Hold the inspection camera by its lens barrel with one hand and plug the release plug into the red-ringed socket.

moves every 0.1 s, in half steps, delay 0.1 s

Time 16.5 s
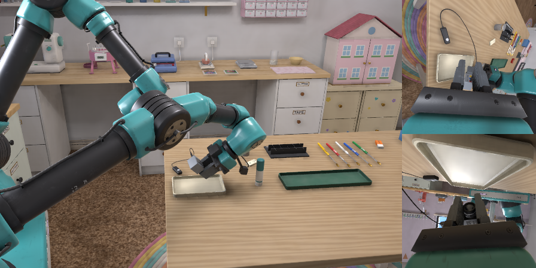C523 R500640497424565494529525408024 L478618512551575542578439515019

R512508550503500470500 L421494579500480500500
R512508556503500466500 L423498577500482500500
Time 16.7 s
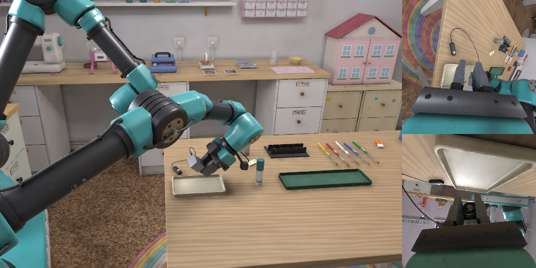C523 R501640502430571494531523408024 L469617521547576546577440521019

R514510557502500464500 L429500573500482502500
R514512557502500462500 L437500565500484502500
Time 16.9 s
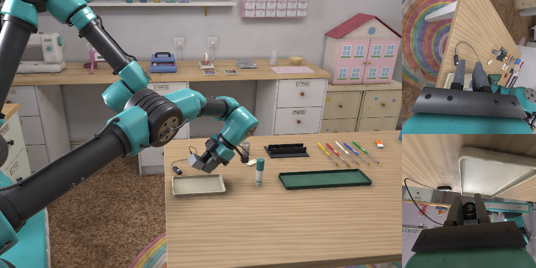C523 R503641508440580495534520408024 L460617529544576549575439527019

R514512553502500462500 L452500550500488500500
R514512551504500462500 L467500535500492500500
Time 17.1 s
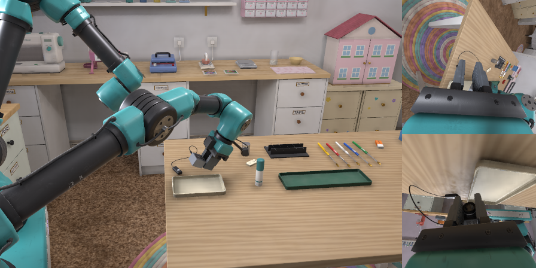C523 R504643514452587496537516408024 L453617537540576551574440531019

R514516547504500462500 L481500521500496502500
R514518541502500462500
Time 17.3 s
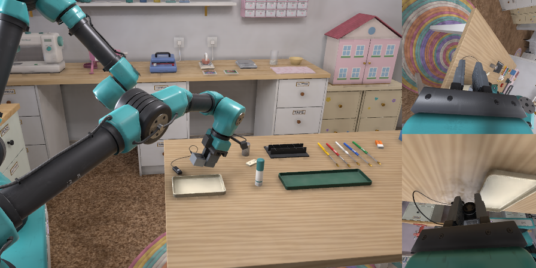C523 R506644519465593497539512409024 L449617541539576552572440534019

R512520536502500462500
R511520530503500466500
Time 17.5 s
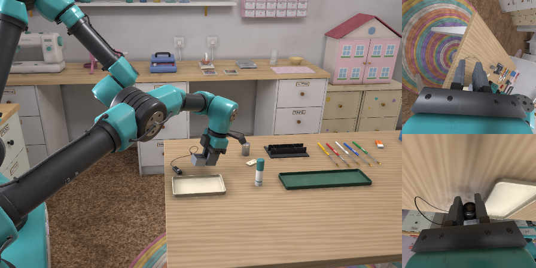C523 R507646524478598498540507409024 L448617542538576553573440534019

R509520522503500474500
R505526516501500482500
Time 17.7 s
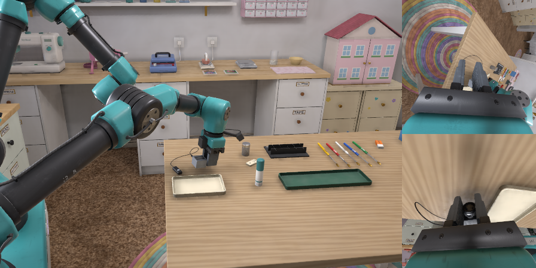C523 R508648528491600499541503409024 L448617542538576553573440534019

R502524508
R502518504
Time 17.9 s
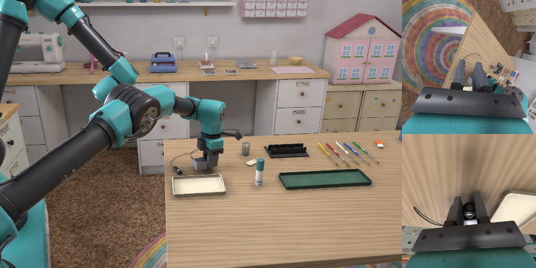C523 R509651529498600500541501409024 L448617542538576553573440534019

R502510502
hold
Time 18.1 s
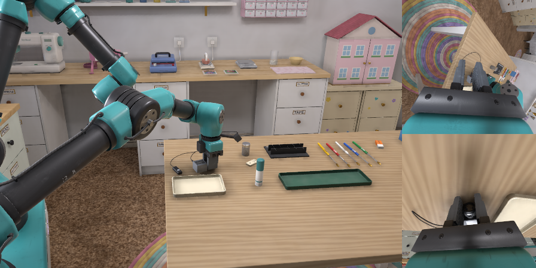C523 R509653530499600500541500409024 L448617542538576553573440534019

R500502500500500498500
hold
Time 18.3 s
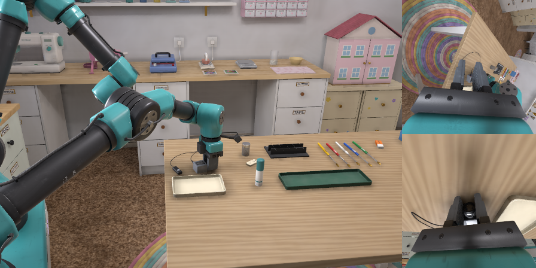C523 R509654530499600500541500409024 L448617542538576553573440534019

hold
R500500500500500500540 L500500500500500500540
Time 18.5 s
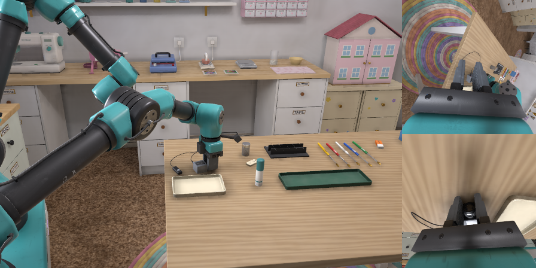C523 R509654530500600500541500409024 L448617542538576553573440534019

L500500500500500500540
L500500500500500500540
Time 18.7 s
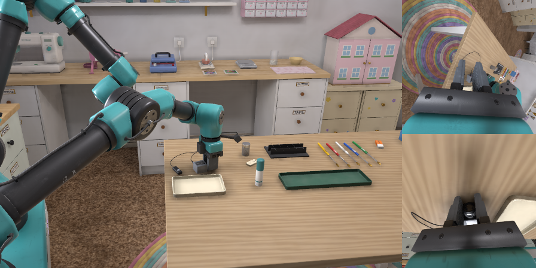C523 R509654530500600500541500409026 L448617542538576553573440534020

L500500500500500500535
hold
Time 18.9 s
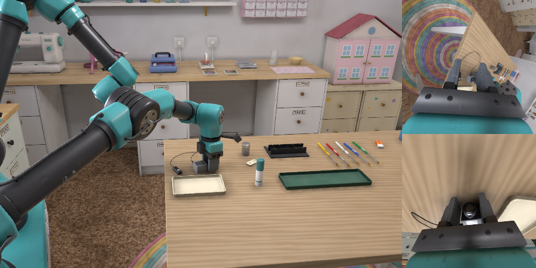C523 R509654530500600500541500409044 L448617542538576553573440534038

hold
hold
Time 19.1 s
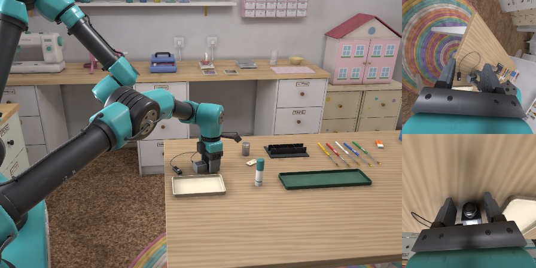C523 R509654530500600500541500409062 L448617542538576553573440534056

hold
hold
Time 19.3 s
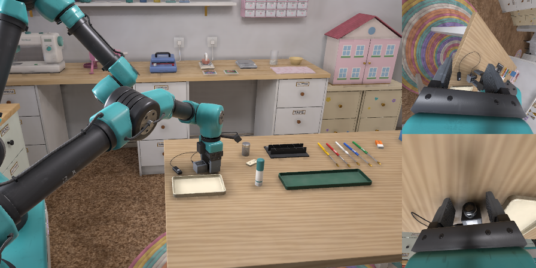C523 R509654530500600500541500409064 L448617542538576553573440534064

hold
R500492500
R502480500
R502464496
